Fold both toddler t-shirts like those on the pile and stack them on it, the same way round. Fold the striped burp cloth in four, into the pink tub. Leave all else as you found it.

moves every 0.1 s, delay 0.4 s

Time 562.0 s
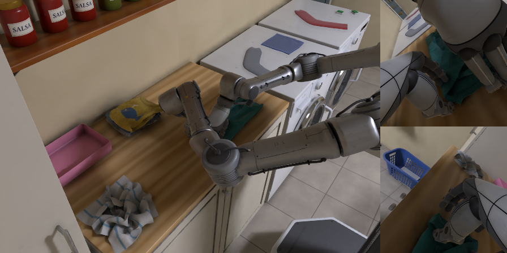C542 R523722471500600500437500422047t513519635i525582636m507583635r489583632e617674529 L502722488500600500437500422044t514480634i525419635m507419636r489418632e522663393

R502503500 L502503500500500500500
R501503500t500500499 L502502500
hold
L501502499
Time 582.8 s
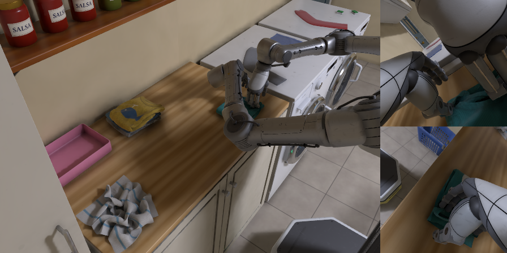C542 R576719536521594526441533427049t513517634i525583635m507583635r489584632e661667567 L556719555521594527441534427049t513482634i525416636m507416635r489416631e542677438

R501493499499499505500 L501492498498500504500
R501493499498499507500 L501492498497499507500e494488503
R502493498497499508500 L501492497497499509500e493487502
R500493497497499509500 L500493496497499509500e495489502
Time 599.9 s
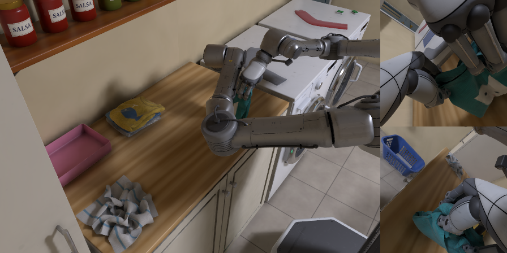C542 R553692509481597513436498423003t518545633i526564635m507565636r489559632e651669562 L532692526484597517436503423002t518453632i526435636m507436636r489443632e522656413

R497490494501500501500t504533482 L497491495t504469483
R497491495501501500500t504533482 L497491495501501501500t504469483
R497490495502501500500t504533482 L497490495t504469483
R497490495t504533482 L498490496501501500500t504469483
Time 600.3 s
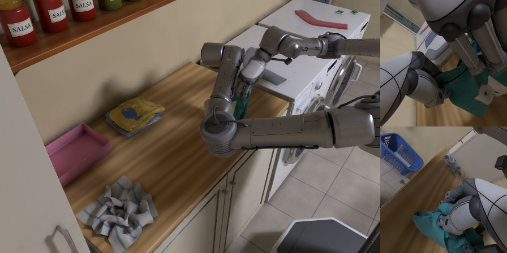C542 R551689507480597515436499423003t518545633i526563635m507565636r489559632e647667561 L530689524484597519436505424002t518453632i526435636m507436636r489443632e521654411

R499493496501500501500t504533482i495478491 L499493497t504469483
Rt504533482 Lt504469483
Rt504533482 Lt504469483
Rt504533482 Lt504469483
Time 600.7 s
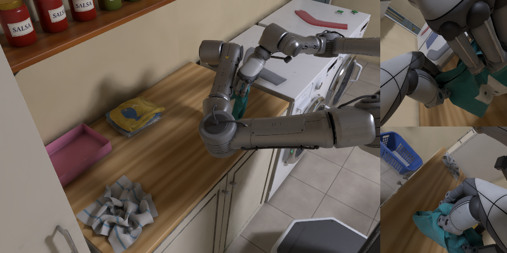C542 R549685504480597517435500424003t518545633i526563635m507565636r489559632e643665560 L528685522484597520435505424002t518453632i526435636m507436636r489443632e520652409

R501499500t504533482i501477490 Lt504469483
Rt504533482 Lt504469483
Rt504533482 Lt504469483
R502498500t504533482 L502498500t504469483
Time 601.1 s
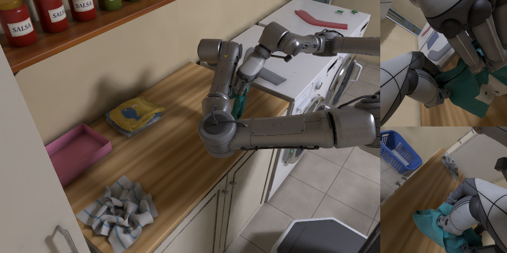C542 R549683504479596518435500424003t518545633i520564636m507563635r489559632e642664560 L528684521484597521435505425002t518453632i526435636m507436636r489443632e520652408

Rt504533482 Lt504469483
R502499500t504533482 Lt504469483
Rt504533482 Lt504469483
Rt504533482 Lt504469483
Rt504533482 Lt504469483
Rt504533482 Lt504469483
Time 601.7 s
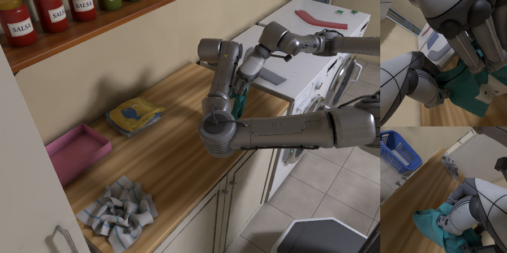C542 R549683504479596517435500424003t518545633i520564635m507563635r489559632e642664560 L528683521484597521435505425002t518453632i526435636m507436636r489443632e520651408

Rt504533482 Lt504469483
Rt504533482 Lt504469483
Rt504533482 Lt504469483
Rt504533482 Lt504469483
Rt504533482 Lt504469483
Rt504533482 Lt504469483
Rt504533482 Lt504469483
Rt504533482 Lt504469483
Rt504533482 Lt504469483
Rt504533482 Lt504469483
Rt504533482 Lt504469483
Rt504533482 Lt504469483
Rt504533482 Lt504469483
Rt504533482 Lt504469483
Rt504533482 Lt504469483
Rt504533482 Lt504469483
Rt504533482 Lt504469483
Rt504533482 Lt504469483
Rt504533482 Lt504469483
Rt504533482 Lt504469483
Rt504533482 Lt504469483
Rt504533482 Lt504469483
Rt504533482 Lt504469483
Rt504533482 Lt504469483
Rt504533482 Lt504469483
Rt504533482 Lt504469483
Rt504533482 Lt504469483
Rt504533482 Lt504469483
Rt504533482 Lt504469483
Rt504533482 Lt504469483
Rt504533482 Lt504469483
Rt504533482 Lt504469483
Rt504533482 Lt504469483
Rt504533482 Lt504469483
Rt504533482 Lt504469483
Rt504533482 Lt504469483
Rt504533482 Lt504469483
Rt504533482 Lt504469483
Rt504533482 Lt504469483
Rt504533482 Lt504469483
Rt504533482 Lt504469483
Rt504533482 Lt504469483
Rt504533482 Lt504469483
Rt504533482 Lt504469483
Rt504533482 Lt504469483
Rt504533482 Lt504469483
Rt504533482 Lt504469483
Rt504533482 Lt504469483
Rt504533482 Lt504469483
Rt504533482 Lt504469483
Rt504533482 Lt504469483
Rt504533482 Lt504469483
Rt504533482 Lt504469483
Rt504533482 Lt504469483
Rt504533482 Lt504469483
Rt504533482 Lt504469483
Rt504533482 Lt504469483
Rt504533482 Lt504469483
Rt504533482 Lt504469483
Rt504533482 Lt504469483
R501497500500501501500t504533482 L501498500501500500500t504469483
R502495499t504533482 L501495499502500499500t504469483
R502493498500500502500t504533482 L501493498503500499500t504469483
R502492498500500503500t504533482 L502493498504500499500t504469483
R502493499t504533482 L501493498504500499500t504469483
R501493499500501502500t504533482 L501492498503500499500t504469483
R501492498500501502500t504533482 L501492498503500499500t504469483
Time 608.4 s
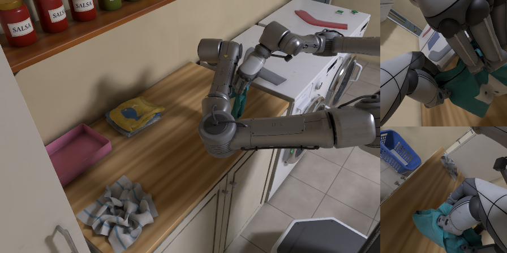C542 R549683504479596518435499424003t518545633i520564635m507563635r489559632e642664560 L528683522485596522435507425002t518453632i526435636m507436636r489443632e520652407

R502492498500500502500t504533482 L501493498503500499500t504469483
R502493498500500503500t504533482 L501493498503500499500t504469484
R502493499t504533482 L501493499504500499500t504469484
R502493499500501502500t504533482 L501493499504500499500t504469483
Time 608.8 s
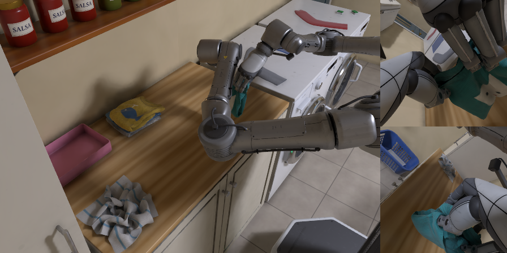C542 R549680503476595518434497424003t518545633i520564635m507563635r489559632e643664560 L528680521486595527435512425002t518453632i526435636m507436636r489443632e520652405

R502492498501501502500t504533482 L501493498503500499500t504469483r500501500
R502492498501500503500t504533482 L501492498503500499500t504469483
R501492498500500503500t504533482 L502492498503500499500t504469483
R501494499t504533482 L502494498503500499500t504469483
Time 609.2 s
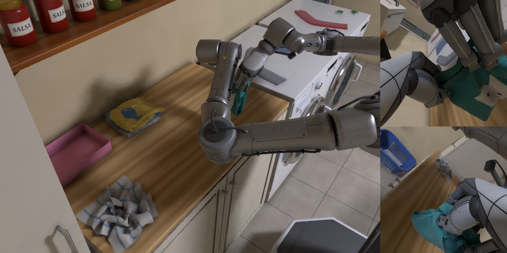C542 R549677503473595518434495425003t518545633i520564635m507563635r489559632e643663561 L528677521488594532435517426001t518453632i526435636m507436636r489443632e519653403

Rt504533482 L501497499t504469483
R502499500t504533482 Lt504469483
Rt504533482 Lt504469483
Rt504533482 Lt504469483
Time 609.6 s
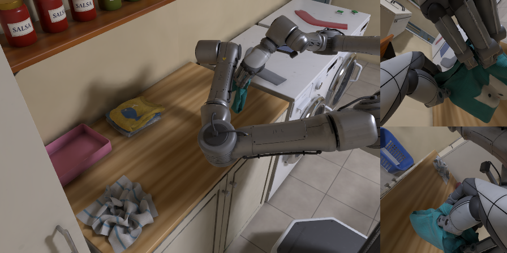C542 R549674502469593518434493425003t518545633i520564635m507563635r489559632e643663561 L528674520489593536436521426001t518453632i526434636m507436636r489443632e519653400

Rt504533482 Lt504469483
Rt504533482 Lt504469483
Rt504533482 Lt504469483 B502502500
Rt504533482 Lt504469483 B507510499
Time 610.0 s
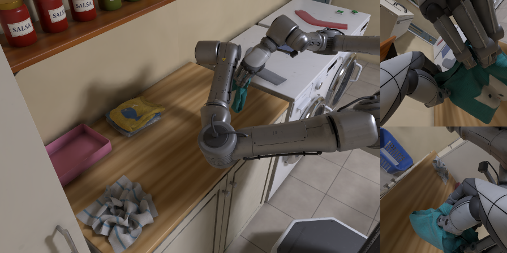C542 R549673502469593518434493425003t518545633i520564635m507563635r489559632e643663561 L528673520490592538436523427001t518453632i526434636m507436636r489444632e519654400

Rt504533482 Lt504469483 B514521498
Rt504533482 Lt504469483 B521531496
Rt504533482 Lt504469483 B527539495
Rt504533482 Lt504469483 B532546495
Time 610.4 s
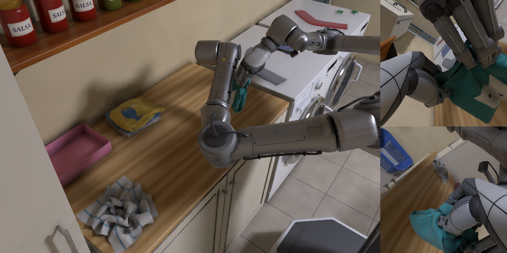C542 R548673502469593518434493425003t518545633i520564635m507563635r489559632e642663561 L528673520490592538436523427001t518453632i526434636m507436636r489444632e519654400

Rt504533482 Lt504469483 B535550495
Rt504533482 Lt504469483 B536552494
Rt504533482 Lt504469483 B535551494
Rt504533482 Lt504469483 B533548495
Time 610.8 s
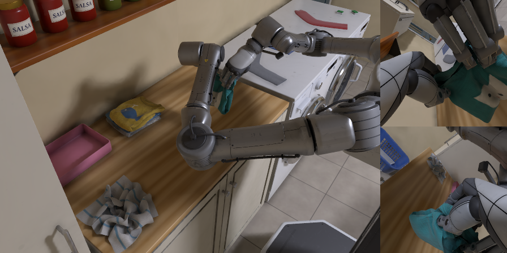C542 R532674499469593518433493426003t518545633i520564635m507563635r489559632e630663557 L512674517490592538435523427001t518453632i526434636m507436636r489444632e505654398

Rt504533482 Lt504469483i495525489 B530543496
Rt504533482 Lt504469483 B525536496
Rt504533482 Lt504469483i498526489 B518527497
Rt504533482 Lt504469483 B511516498
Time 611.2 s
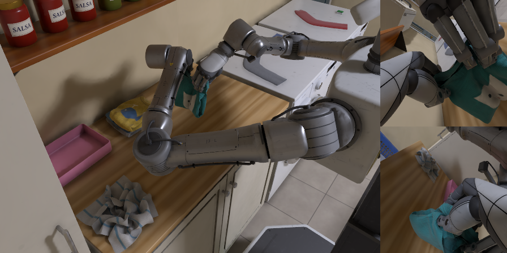C542 R507674494470593519432493427003t518545633i520564635m507563635r489559632e606663551 L487674513491592538434523429002t518453632i526434636m507436636r489444632e478654393

Rt504533482 Lt504469483
Rt504533482 Lt504469483
Rt504533482 Lt504470483
Rt504533482 Lt504470483
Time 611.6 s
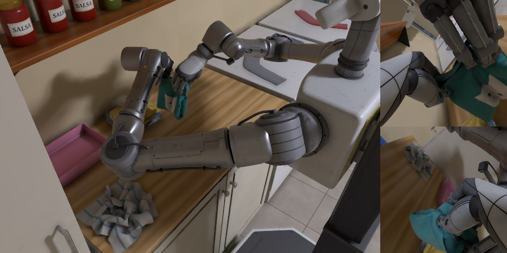C542 R491674491470594519431493428003t518545633i520564635m507563635r489558632e589663547 L471674510492592538433523429000t518453632i520435636m507437635r489444632e459654391

Rt504533482 Lt504469483
Rt504533482 Lt504469483
Rt504533482 Lt504469483
Rt504533482 Lt504469483
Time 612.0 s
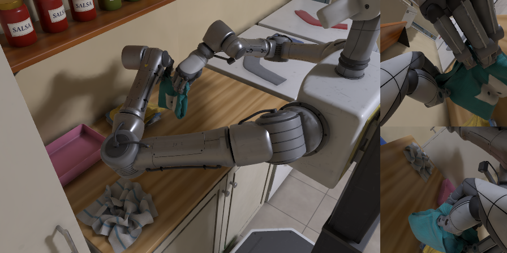C542 R492673492470593519431493428003t518545633i520564635m507563635r489558632e588663547 L472673510491592538433523430000t518453632i520435636m507437635r489444632e458654391

Rt504533482 Lt504469483
Rt504533482 Lt504470483
Rt504533482 Lt504470483
R498499499t504533482 L498499499t504469483
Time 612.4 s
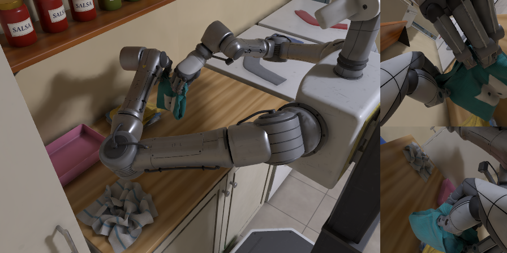C542 R491674491470593519431493428003t518545633i520564635m507563635r489558632e587663547 L471674510491592538433523429000t518453632i520435636m507437635r489444632e458654390

R492499498500500501500t504533482 L492499498501500500500t504469483
R486499498t504533482 L485499498t504469483
R483500498501500502500t504533482 L483500498501500500500t504470483
R483500498t504533482 L483499498502500500500t504470483
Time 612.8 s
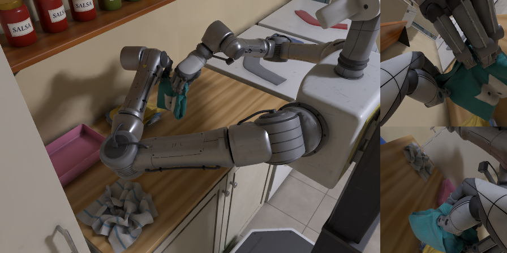C542 R491673492470593519431493428003t518545633i520564635m507563635r489558632e588663547 L471673510491592538433523429000t518453632i520435636m507437635r489444632e458654390

R484499498501501502500t504533482 L484499498t504469483
R485498497t504533482 L484499498501499500500t504469483
R485499498500500502500t504533482 L485499498501499500500t504470483
R485499499500500502500t504533482 L485499498502500501500t504470483
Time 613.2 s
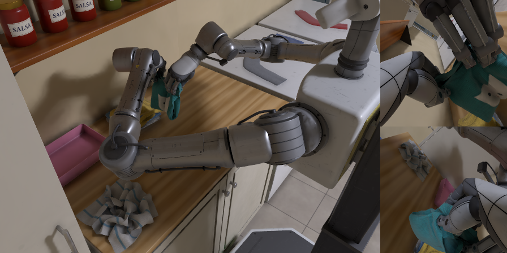C542 R484674491469593520432492427003t518545633i520564635m507563635r489558632e584662545 L465674509492591540433524430000t518453632i520435636m507437635r489444632e458654390

R486499499500501502500t504533482 L485500499t504470483
R486499499501501502500t504533482 L485500499501500500500t504470483
R486499499501500502500t504533482 L486499499501499500500t504470483
R486500499500500502500t504533482 L487499499502499500500t504470483
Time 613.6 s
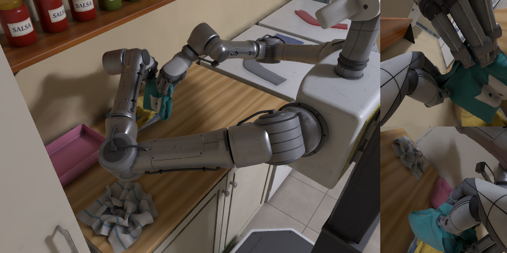C542 R477674490467592520431492428003t518545633i520564635m507563635r489558632e579661542 L457674509492591541434526430000t518453632i520435636m507437635r489444632e457654388

R487500499500500502500t504533482 L487499499t504470483
R488499499501500502500t504533482 L487500499501500500500t504470483
R488499500501501502500t504533482 L487500500501500500500t504470483
R488499500t504533482 L488500500t504470483
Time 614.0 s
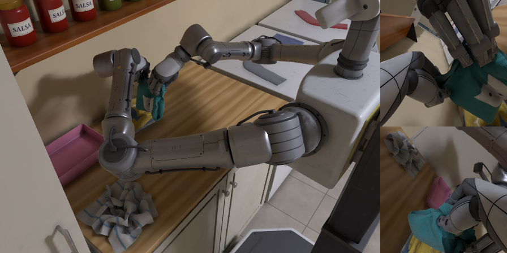C542 R470674490465591521431491428003t518545633i520564635m507563635r489558632e574661539 L450674508492590543434527430000t518452632i520435636m507437635r489444632e458654388

R488500500500500502500t504533482 L488499500501500501500t504470483
R488500500t504533482 L488499500t504470483
R489499500500500502500t504533482 L488499500t504470483
R489499500t504533482 L488499500501499500500t504470483
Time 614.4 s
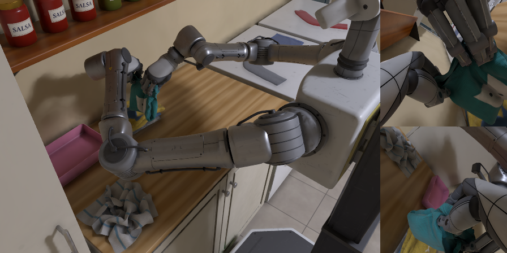C542 R463674490464591522431490428003t518545633i520564635m507563635r489558632e571660536 L444674508492589545434529431000t518452632i520435636m507437635r489444632e458654389

R489499500t504533482 L489500500t504470483
R489499500500501502500t504533482 L489500500t504470483
R489500500t504533482 L489500501500500501500t504470483
R489500501t504533482 L489500501t504470483
